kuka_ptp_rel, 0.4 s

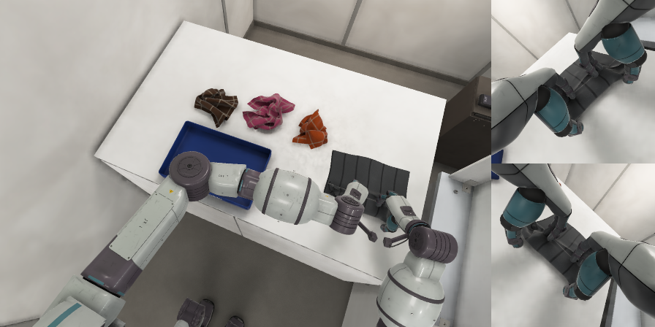R joints 54 37 -2 100 49 -85 -12, 762 -400 856, 0 0 -100, 93 38 0, 61, tips 21 17 153, 30 99 155, 6 99 154. L joints 106 3 -89 85 41 -80 77, 746 -273 856, -1 1 -100, -99 14 1, 62, tips 22 -17 153, 30 -99 154, 6 -100 154. Torso joints 405. Base. Camera 404 -83 1847, 30 20 -93, 45 -89 -4

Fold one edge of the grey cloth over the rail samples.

R: PTP_REL {A1 1.23, A2 -0.49, A3 -0.90, A4 -1.72, A5 -0.43, A6 0.54, A7 -0.48}
R: GRIP(61.7)
L: PTP_REL {A1 -0.17, A2 -0.17, A3 0.23, A4 -1.63, A5 0.01, A6 0.98, A7 -1.12}
L: GRIP(62.0)
